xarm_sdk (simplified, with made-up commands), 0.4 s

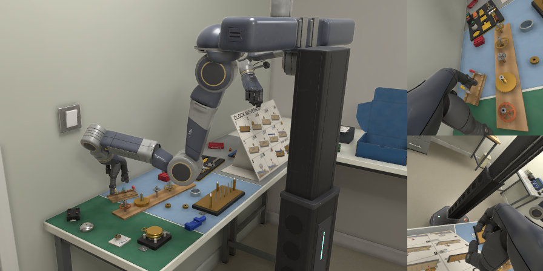R 347 -327 301, 0 0 -100, -88 47 0, 8, tips 17 31 107, 18 63 108, 6 43 74, -10 41 66, -22 39 60. L 455 299 100, 0 -1 -100, -52 85 0, 86, tips 15 5 125, 23 -96 127, 6 -98 125, -10 -40 66, -22 -39 60. Base. Camera -608 966 666, 67 -68 -30, -71 -70 2
right.set_servo_cartesian([346.6, -326.6, 300.5, -179.9, 0.0, -118.0])
right.set_gripper_position(67)
right.move_thumb(17.3, 30.8, 106.5)
right.move_index(17.6, 63.4, 108.3)
right.move_middle(6.4, 43.4, 73.8)
right.move_ring(-9.9, 40.6, 65.8)
right.move_little(-21.5, 39.3, 59.6)
left.set_servo_cartesian([455.5, 298.9, 99.5, -179.8, -0.4, -148.7])
left.set_gripper_position(766)
left.move_thumb(14.9, 4.6, 124.8)
left.move_index(23.5, -95.6, 127.3)
left.move_middle(6.4, -98.1, 125.4)
left.move_ring(-9.9, -40.3, 66.2)
left.move_little(-21.6, -39.4, 59.8)
base.move(0.0, 0.0, 0.0)

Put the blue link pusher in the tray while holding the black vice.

right.set_servo_cartesian([346.5, -326.7, 300.5, -179.9, 0.0, -118.0])
right.set_gripper_position(68)
right.move_thumb(17.3, 30.7, 106.6)
right.move_index(17.2, 63.2, 108.2)
right.move_middle(6.3, 43.5, 74.0)
right.move_little(-21.3, 39.3, 59.7)
left.set_servo_cartesian([480.2, 392.1, 90.0, -180.1, 0.2, -132.8])
left.set_gripper_position(780)
left.move_thumb(14.9, 5.3, 124.3)
left.move_index(23.5, -99.1, 125.7)
left.move_middle(6.1, -97.1, 125.4)
left.move_ring(-9.9, -39.3, 66.2)
left.move_little(-20.6, -39.4, 59.8)
